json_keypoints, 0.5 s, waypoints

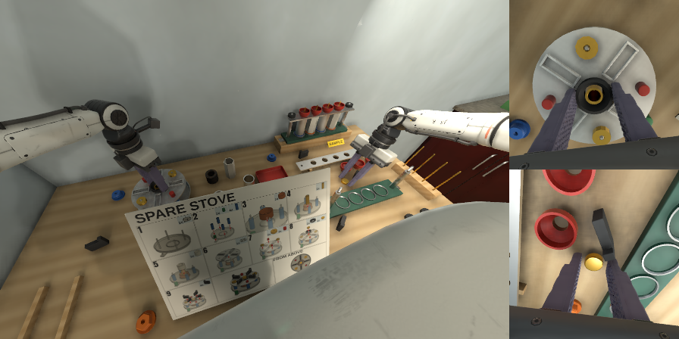R 370 -530 844, -2 31 -95, -100 -7 0, 35. L 587 129 906, 0 0 -100, -79 -61 0, 48. Base. Head -24 49. Camera 140 -32 1368, 60 -27 -75, -41 -91 0
{"right": {"points": [371.8, -567.0, 957.9, 396.7, -527.9, 843.9, 342.3, -531.5, 843.8]}, "left": {"points": [586.3, 129.8, 1025.8, 559.7, 108.3, 905.8, 613.7, 150.3, 905.8]}, "base": [0.0, 0.0, 0.000], "head": [-0.418, 0.849]}

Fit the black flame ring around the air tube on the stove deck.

{"right": {"points": [373.6, -566.3, 955.5, 398.4, -527.3, 841.5, 344.0, -530.9, 841.5]}, "left": {"points": [585.7, 128.8, 1017.8, 563.5, 111.3, 897.6, 609.7, 147.2, 898.1]}}
